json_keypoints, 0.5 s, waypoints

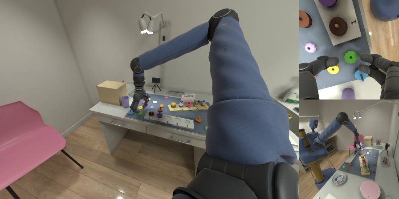R 682 -391 49, 0 0 -100, -22 98 0, 49, tips 0 -37 160, 15 35 161, -15 35 161. Base. Head -37 31. Camera 127 -60 535, 68 -52 -52, -60 -80 0
{"arm": {"points": [682.7, -391.5, 169.1, 689.9, -425.1, 49.0, 674.5, -357.7, 49.1], "thumb": [0.0, -36.7, 159.6], "index": [15.2, 35.0, 160.6], "middle": [-15.2, 34.9, 160.8]}, "base": [0.0, 0.0, 0.000], "head": [-0.650, 0.540]}

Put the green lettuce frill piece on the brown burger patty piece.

{"arm": {"points": [687.6, -387.2, 163.9, 695.4, -420.2, 43.9, 680.4, -353.6, 44.0], "thumb": [0.0, -36.5, 159.3], "index": [15.2, 35.1, 160.5], "middle": [-15.2, 34.8, 160.8]}, "base": [0.0, 0.1, 0.001], "head": [-0.647, 0.542]}
